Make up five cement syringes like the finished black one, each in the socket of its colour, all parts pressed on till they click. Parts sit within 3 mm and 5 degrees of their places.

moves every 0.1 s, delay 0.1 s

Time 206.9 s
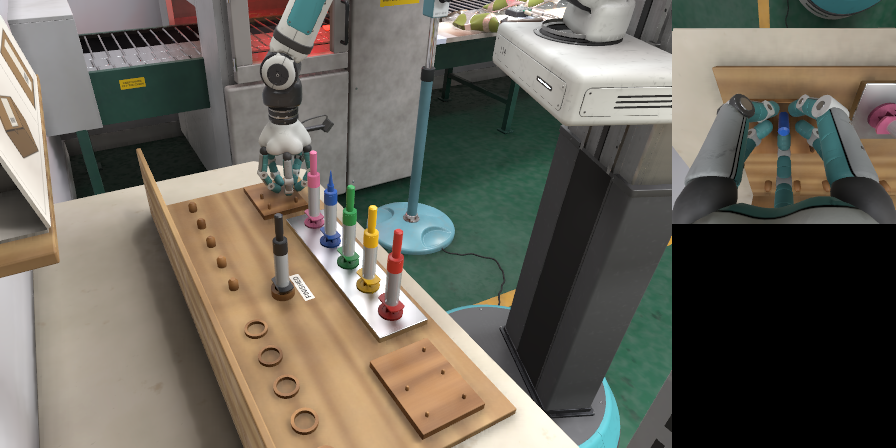C534 R475637487500600500456500410030t500477646i522493646m514518646r487519646l478493647e528488484

Rt500505500i496501500m497497500r503497500l504501500
Rt500505500i496501500m497496500r503497500l504501500
R500500501t500505500i496501500r503497500l504501500
Rt500505500i496501500m497496500r502496500l504501500
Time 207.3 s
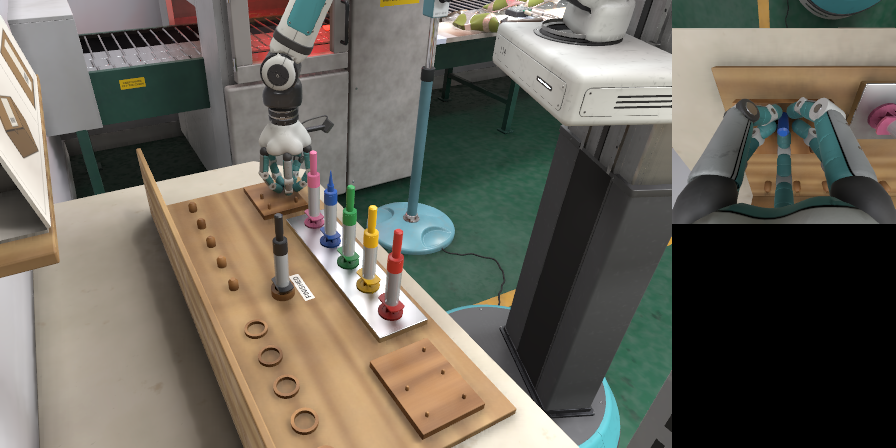C534 R475638487500600500456500410020t500483647i518494646m511515647r489515646l483495646e528488484

Rt500505500i496501500m497496500r502496500l504501500
Rt500505500i496501500m497496500r502496500l504501500
Rt500500499i496502500r503496500l505502500
R501498500t500499499i496502500m500500499r501500500l505502500
